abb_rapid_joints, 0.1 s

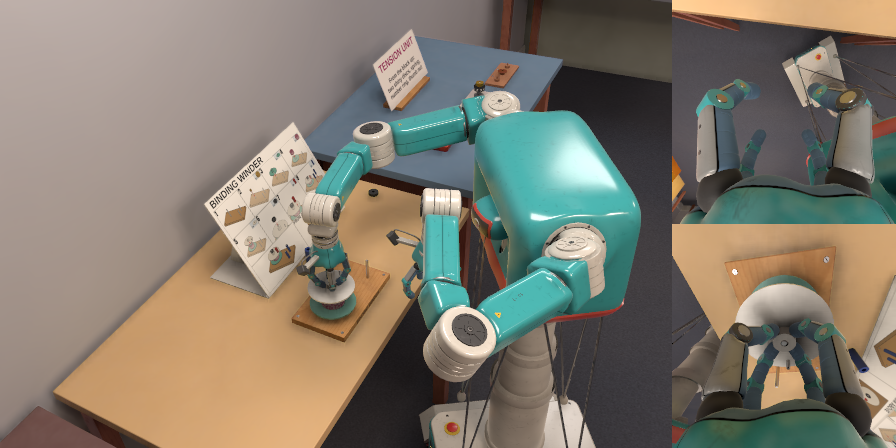R joints 86 16 -67 67 -97 93 -28, 494 5 98, -2 0 -100, 9 -100 0, 19, tips 0 -16 123, 17 0 122, 0 17 123, -16 0 123. L joints 83 58 -51 139 -76 98 27, 292 170 209, 8 -3 -100, 30 -95 6, 69, tips 0 41 123, 41 0 123, 0 -41 123, -41 0 123. Torso joints 445. Base. Camera 481 1189 1216, -1 -78 -62, -100 7 -7
T_ROB_R: MoveAbsJ [85.7,15.8,-67.1,67.1,-96.7,93.4,-28.4], vmax, fine, tool0;
T_ROB_R: g_MoveTo 19.4;
T_ROB_R: Set_thumb [0.0,-16.3,122.6];
T_ROB_R: Set_index [17.1,0.0,122.4];
T_ROB_R: Set_middle [0.0,16.5,123.1];
T_ROB_R: Set_ring [-15.8,0.0,123.1];
T_ROB_L: MoveAbsJ [83.2,58.3,-51.4,138.7,-75.8,98.0,26.8], vmax, fine, tool0;
T_ROB_L: g_MoveTo 69.4;
T_ROB_L: Set_thumb [0.0,41.4,123.4];
T_ROB_L: Set_index [41.2,0.0,122.9];
T_ROB_L: Set_middle [0.0,-41.4,123.1];
T_ROB_L: Set_ring [-41.0,0.0,123.2];
Set_torso [444.6];
Set_base [0.0,0.0,0.0];

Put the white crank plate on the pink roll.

T_ROB_R: MoveAbsJ [85.3,15.6,-67.4,67.0,-97.0,93.0,-28.4], vmax, fine, tool0;
T_ROB_R: g_MoveTo 4.1;
T_ROB_R: Set_thumb [0.0,-6.4,117.9];
T_ROB_R: Set_index [5.1,-2.0,116.4];
T_ROB_R: Set_middle [-1.0,3.4,116.5];
T_ROB_R: Set_ring [-1.8,-2.0,116.1];
T_ROB_L: g_MoveTo 70.0;
T_ROB_L: Set_thumb [0.0,41.6,123.5];
T_ROB_L: Set_middle [0.0,-41.7,123.2];
T_ROB_L: Set_ring [-41.3,0.0,123.2];
